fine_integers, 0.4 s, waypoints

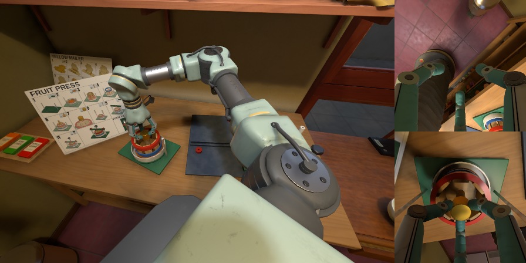R 534 -239 126, 2 0 -100, -96 26 -2, 29, tips 0 -21 146, 20 11 146, -19 11 146. L 473 295 218, 0 0 -100, 98 18 0, 60, tips 0 38 147, 33 -19 147, -33 -19 146. Base. Head -49 46. Camera 79 -61 585, 45 -53 -72, -76 -65 0
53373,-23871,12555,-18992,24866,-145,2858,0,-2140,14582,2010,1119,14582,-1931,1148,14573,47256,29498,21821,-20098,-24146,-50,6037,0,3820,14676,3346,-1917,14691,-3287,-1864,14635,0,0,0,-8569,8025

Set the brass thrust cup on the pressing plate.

53424,-23765,13233,-18993,24867,-147,3484,0,-2550,14609,2243,1233,14592,-2158,1247,14581,47242,29491,21829,-20094,-24143,-72,6032,0,3858,14686,3332,-1920,14698,-3299,-1881,14633,-5,-5,-2,-8560,8025
